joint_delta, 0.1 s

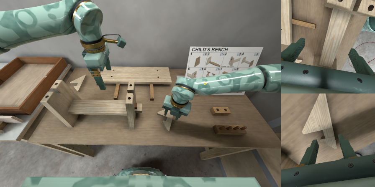R joints 97 39 -115 118 -127 81 -97, 398 -159 836, 0 -1 -100, -40 -92 1, 48. L joints 108 36 -90 104 -120 115 -60, 474 145 1035, 0 0 -100, -100 1 0, 105. Torso joints 300. Base. Head 0 52. Camera 156 0 1328, 61 0 -79, 0 -100 0

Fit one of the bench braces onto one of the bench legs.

R456490486471468466514500 B500500500
